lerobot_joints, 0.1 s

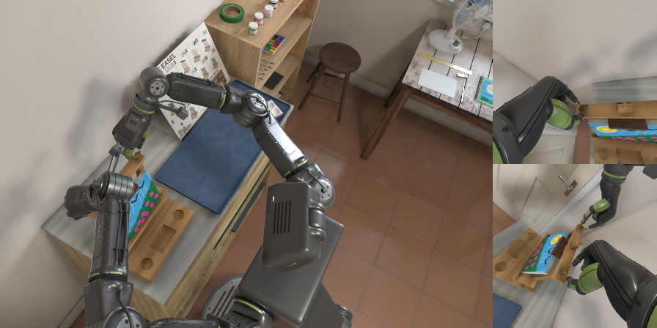R joints 109 22 -77 62 118 -84 -49, 548 -52 373, 18 1 -98, -4 100 0, 15, tips 15 26 124, 15 68 125, 6 43 74, -10 40 66, -21 39 59. L joints 141 29 -119 94 96 -76 89, 534 139 372, 8 -15 -99, -89 -46 0, 15, tips 15 -25 125, 15 -68 125, 6 -43 74, -10 -41 66, -21 -39 60. Torso joints 421. Base. Camera 49 358 1276, 19 -51 -84, -87 -49 10
{"right_j1.pos": 108.6, "right_j2.pos": 22.4, "right_j3.pos": -76.7, "right_j4.pos": 62.0, "right_j5.pos": 117.8, "right_j6.pos": -83.7, "right_j7.pos": -49.1, "right_grip.pos": 15, "right_thumb_x.pos": 15.1, "right_thumb_y.pos": 26.0, "right_thumb_z.pos": 123.9, "right_index_x.pos": 15.1, "right_index_y.pos": 68.2, "right_index_z.pos": 125.3, "right_middle_x.pos": 6.2, "right_middle_y.pos": 43.5, "right_middle_z.pos": 74.1, "right_ring_x.pos": -9.5, "right_ring_y.pos": 40.1, "right_ring_z.pos": 66.0, "right_little_x.pos": -21.5, "right_little_y.pos": 38.7, "right_little_z.pos": 59.2, "left_j1.pos": 140.9, "left_j2.pos": 29.2, "left_j3.pos": -118.6, "left_j4.pos": 94.2, "left_j5.pos": 96.2, "left_j6.pos": -75.7, "left_j7.pos": 89.3, "left_grip.pos": 16, "left_thumb_x.pos": 14.9, "left_thumb_y.pos": -25.5, "left_thumb_z.pos": 124.6, "left_index_x.pos": 14.8, "left_index_y.pos": -68.2, "left_index_z.pos": 125.4, "left_middle_x.pos": 6.0, "left_middle_y.pos": -43.2, "left_middle_z.pos": 73.8, "left_ring_x.pos": -9.6, "left_ring_y.pos": -40.7, "left_ring_z.pos": 65.7, "left_little_x.pos": -21.0, "left_little_y.pos": -39.2, "left_little_z.pos": 59.7, "t1.pos": 421.2, "forward.pos": 0.0, "left.pos": 0.0, "turn_left.pos": 0.0}

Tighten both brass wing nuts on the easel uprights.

{"right_j1.pos": 106.9, "right_j2.pos": 16.0, "right_j3.pos": -72.6, "right_j4.pos": 48.1, "right_j5.pos": 122.1, "right_j6.pos": -96.3, "right_j7.pos": -72.6, "right_grip.pos": 15, "right_thumb_x.pos": 14.4, "right_thumb_y.pos": 26.3, "right_thumb_z.pos": 124.0, "right_index_x.pos": 15.4, "right_index_y.pos": 67.6, "right_index_z.pos": 125.3, "right_middle_x.pos": 6.1, "right_middle_y.pos": 43.9, "right_middle_z.pos": 74.5, "right_ring_x.pos": -9.6, "right_ring_y.pos": 40.0, "right_ring_z.pos": 65.9, "right_little_x.pos": -21.3, "right_little_y.pos": 38.7, "right_little_z.pos": 59.3, "left_j1.pos": 142.3, "left_j2.pos": 21.9, "left_j3.pos": -121.8, "left_j4.pos": 90.8, "left_j5.pos": 98.4, "left_j6.pos": -83.7, "left_j7.pos": 108.1, "left_grip.pos": 16, "left_thumb_x.pos": 15.0, "left_thumb_y.pos": -25.3, "left_thumb_z.pos": 124.7, "left_index_x.pos": 14.6, "left_index_y.pos": -67.9, "left_index_z.pos": 125.4, "left_middle_x.pos": 5.8, "left_middle_y.pos": -43.4, "left_middle_z.pos": 73.8, "left_ring_x.pos": -9.6, "left_ring_y.pos": -40.7, "left_ring_z.pos": 65.7, "left_little_x.pos": -21.7, "left_little_y.pos": -39.0, "left_little_z.pos": 59.0, "t1.pos": 421.0, "forward.pos": 0.0, "left.pos": -0.2, "turn_left.pos": 0.0}
